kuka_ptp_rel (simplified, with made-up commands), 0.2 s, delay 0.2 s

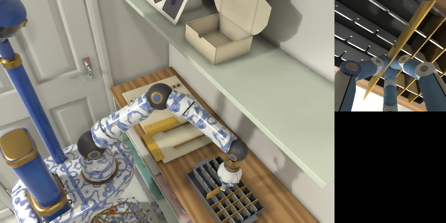R joints 18 51 -49 81 41 69 23, 432 -383 85, 1 5 -100, -9 -99 -5, 0, tips 0 -9 146, 5 3 146, -6 3 146. Torso joints 540. Base. Camera -97 -723 1126, 41 57 -72, 80 -60 -1

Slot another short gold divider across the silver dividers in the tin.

PTP_REL {A1 0.29, A2 0.80, A3 0.62, A4 0.25, A5 0.49, A6 -1.05, A7 -0.29}
GRIP(8.5)
